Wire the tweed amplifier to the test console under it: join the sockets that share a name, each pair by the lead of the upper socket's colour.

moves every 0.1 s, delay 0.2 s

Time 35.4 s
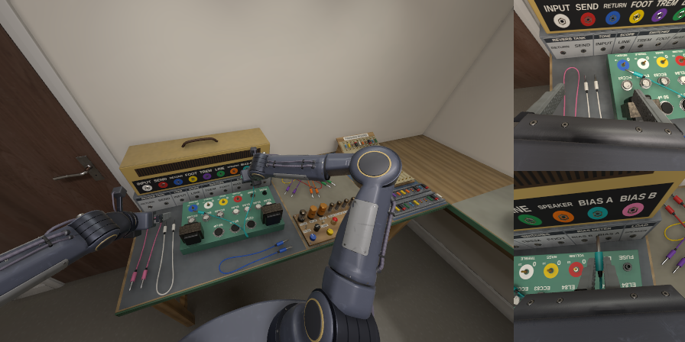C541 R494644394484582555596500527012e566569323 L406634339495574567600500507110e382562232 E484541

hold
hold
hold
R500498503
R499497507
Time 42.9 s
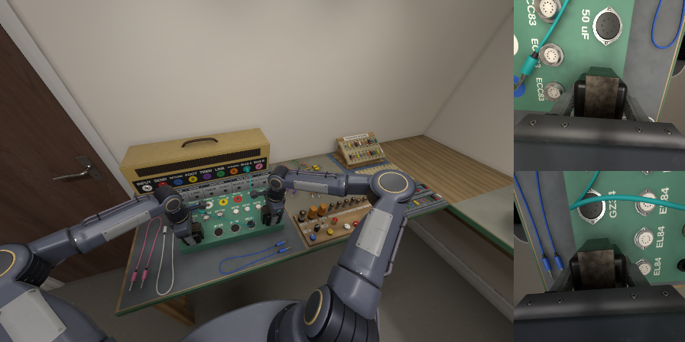C541 R514666358489599497476500597068e587588323 L436666338511599502523500403068e376596280 E484541

R500499497500500500490 L500499501500500500490
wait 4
R500494497e501502500 L501494500
R501490496 L502490498
R503489493 L504489495
R506489489 L506489491
R509489486500499500500 L509489487500500500500
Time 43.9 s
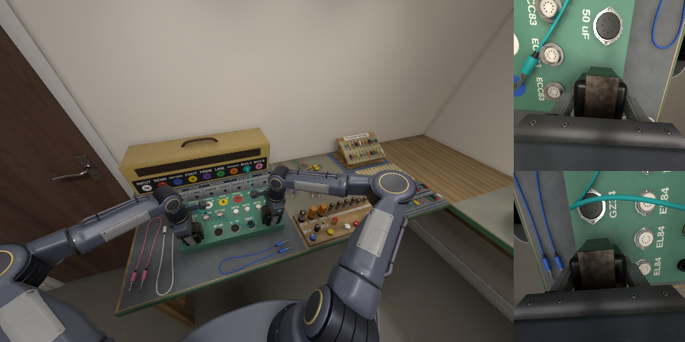C542 R514666357489599497476500597068e588588322 L436666337510599502524500403068e376596279 E484541

R511490484 L510490485
R512492482 L511491484
R512493481 L511492483
R512494481500498500500 L512492483500499499500e499501499
R512494482 L512493483
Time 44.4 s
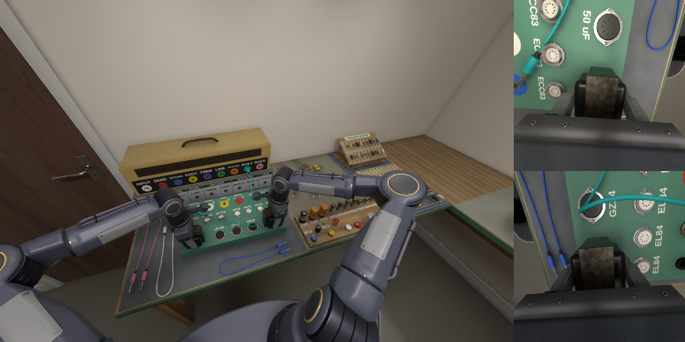C542 R517665353489599497476500597068e591586317 L438665333510599502524500403068e377593277 E484541

R510494485 L511493484
L511493484500499499500
R506494491500499499500 L509493488
hold
hold
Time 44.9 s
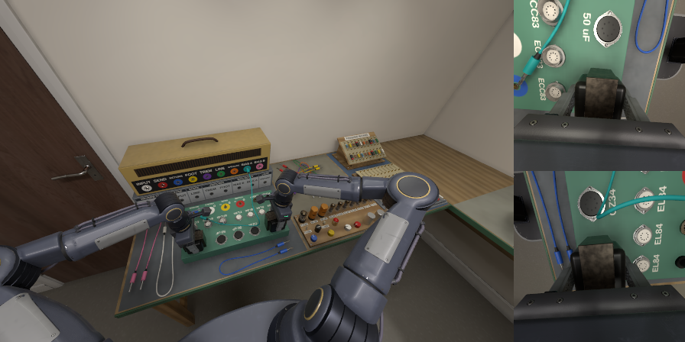C542 R519665349489599497474500597068e594584314 L441665328510599503526500403068e376593276 E484541

hold
hold
R503496494 L505494493
R503496493 L506494492
L506494491
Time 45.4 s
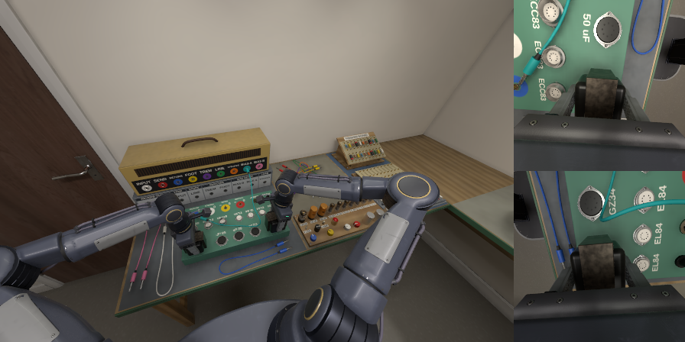C542 R520664349489599497474500597068e593584315 L441665328510599503526500403068e376593276 E484541

hold
hold
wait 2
R501497497 L502497497
R500499498500500500527 L501499499500501500527
R500499499
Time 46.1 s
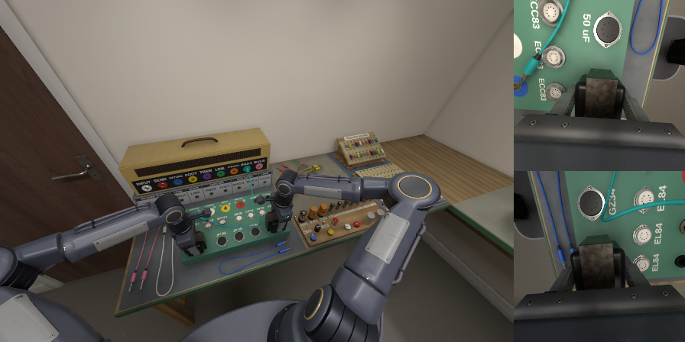C542 R520664349490599497474500596068e593584315 L442665327510599503526500404068e376592276 E484541

L501499499
hold
hold
hold
hold
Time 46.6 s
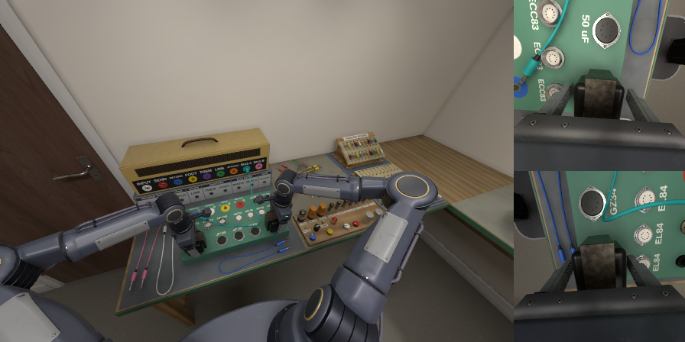C541 R519664350490599497473500596094e592584317 L441665328510599503526500403095e376593278 E484541

hold
hold
hold
R501488499 L499488499
R502475500e501490492 L497476499
R503465500e501486489 L496466498
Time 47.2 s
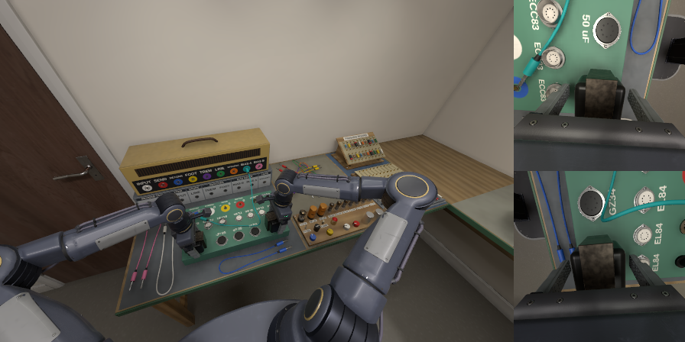C541 R519664350490599497473500596095e592585317 L441664328510599502526500403095e376593278 E484541

R501462500e499485490 L494462497501498499500
R486468501e489489502 L487464497502491496500
R467480501500501500500e477496517 L480471496502482493500
R454493502500504501500e469502527 L473481496504476491500
R448501502500507502460e465506530 L470489496506472490500e486497453
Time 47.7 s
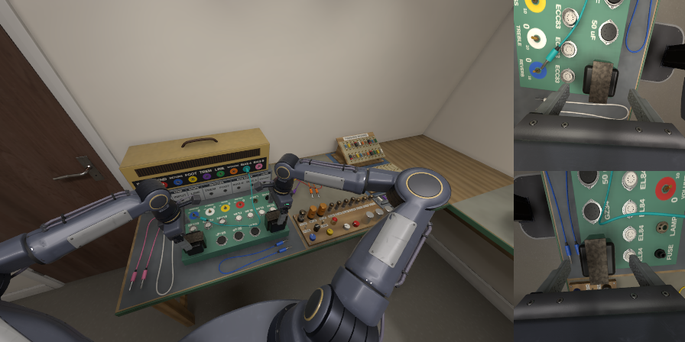C541 R516647351489599497474500596095e590578314 L437646328514599506535501406095e375584270 E484541

R447505502499509502460e462508529 L470493496507471490500e489498452
R447506502499512503460e461507525 L469493496508470491500e494496451
R447506503500514504460e460507522 L468493497509470492500e499493451
R448505502501514504460e461507518 L469493497510471494500e503492455
R447505503501514504469e458507516 L467492497511470495500
